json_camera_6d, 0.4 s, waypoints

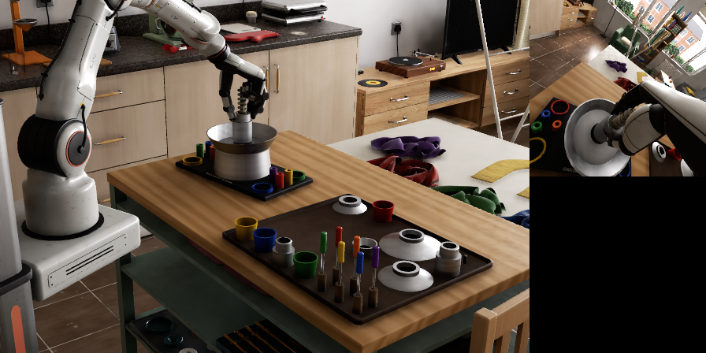R -65 -181 2178, 1 92 38, 84 -22 50, 37, tips 21 38 176, 33 97 178, 8 96 177, -14 61 79, -31 60 73. Base. Camera 1703, 0 -93 -37
{"arm": {"position": [-0.065, -0.181, 2.178], "rotation": [-0.548, -0.314, 0.775, 0.836, -0.218, 0.503], "gripper": 0.037, "thumb": [0.021, 0.038, 0.176], "index": [0.033, 0.097, 0.178], "middle": [0.008, 0.096, 0.177], "ring": [-0.014, 0.061, 0.079], "little": [-0.031, 0.060, 0.073]}, "base": [0.000, 0.000, 0.000]}

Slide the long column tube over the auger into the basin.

{"arm": {"position": [-0.065, -0.170, 2.182], "rotation": [-0.548, -0.315, 0.775, 0.836, -0.219, 0.503], "gripper": 0.023, "thumb": [0.022, 0.042, 0.175], "index": [0.033, 0.094, 0.177], "middle": [0.008, 0.094, 0.176], "ring": [-0.015, 0.062, 0.079], "little": [-0.031, 0.060, 0.073]}, "base": [0.000, 0.000, 0.000]}
